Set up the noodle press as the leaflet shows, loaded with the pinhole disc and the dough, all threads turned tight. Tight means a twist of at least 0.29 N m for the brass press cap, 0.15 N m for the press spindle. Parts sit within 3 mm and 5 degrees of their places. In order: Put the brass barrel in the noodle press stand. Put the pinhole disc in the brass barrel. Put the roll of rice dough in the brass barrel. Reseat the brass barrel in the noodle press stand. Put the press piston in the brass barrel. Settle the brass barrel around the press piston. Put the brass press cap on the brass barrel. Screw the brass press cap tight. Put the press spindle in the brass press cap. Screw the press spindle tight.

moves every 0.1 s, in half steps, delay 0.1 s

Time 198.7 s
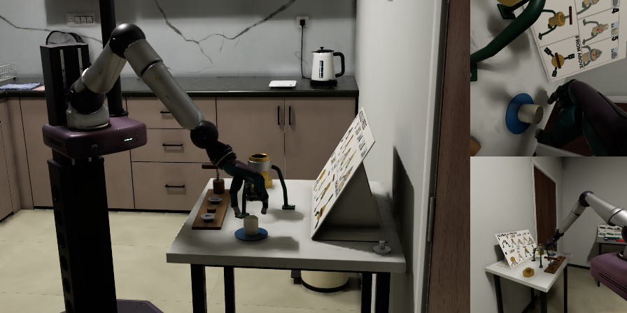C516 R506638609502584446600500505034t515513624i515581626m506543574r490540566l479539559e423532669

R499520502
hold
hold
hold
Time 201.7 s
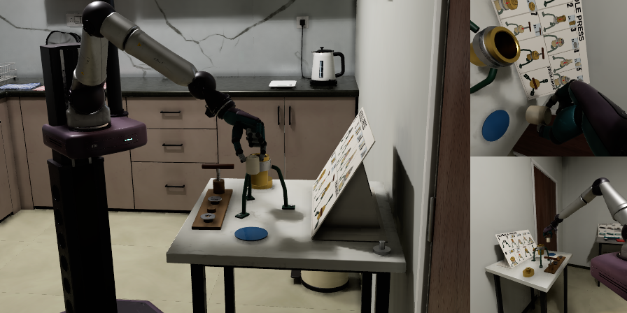C516 R508604627510584446598500518020t515522625i515570626m506543571r490540563l479540557e404516671

R515470632502488501500t500500499i500499499l500500501
R513484628500490500500r500500501
R512492620500492500500t499500500m500500501
R510506593500492500500t499504500i500497500
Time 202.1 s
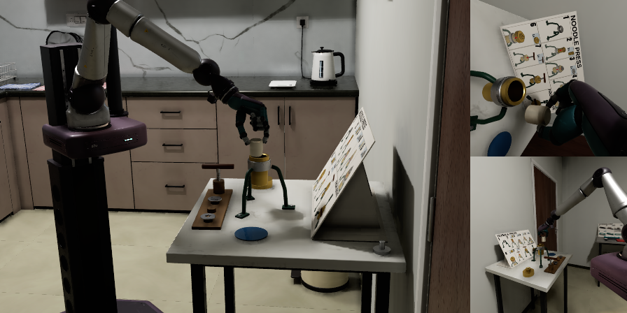C516 R512599649514584447597500525020t516521624i515569625m506543572r490540564l479539558e405508683

R504518564t500507499i501494499m500501498r500501498l500501498
R501520531t501507499i501494499m500500497r500500497
Rt500499500i500503500m500500502r500500502l500500502
Rm500500502r500500502l500500502
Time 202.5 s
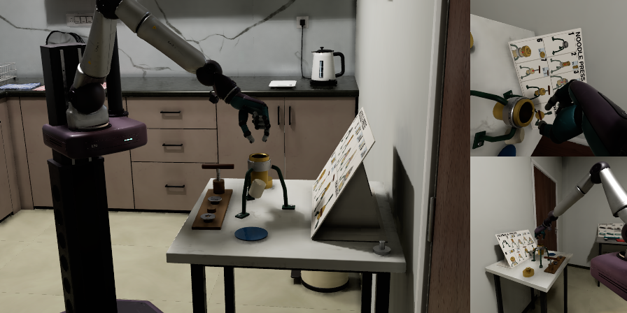C516 R513602660515584448596500528011t516528623i516564624m507543570r490540562l478540556e409505693

Ri499505501m500500502r500500502
Rm500500502r500500501l501500501
hold
Rr500500501
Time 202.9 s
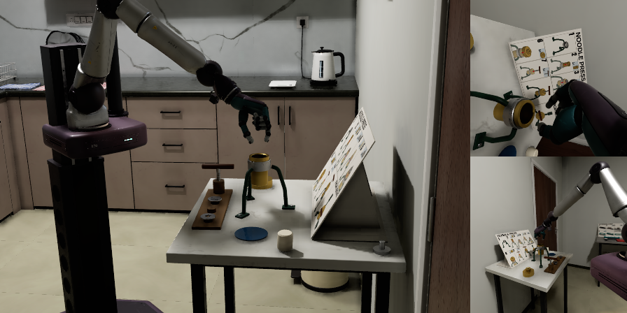C516 R513602660515584448596500528018t515524624i515570625m507543574r490540565l479540559e410505693

Rl500499500
hold
B501498501
B505494504
B511488509
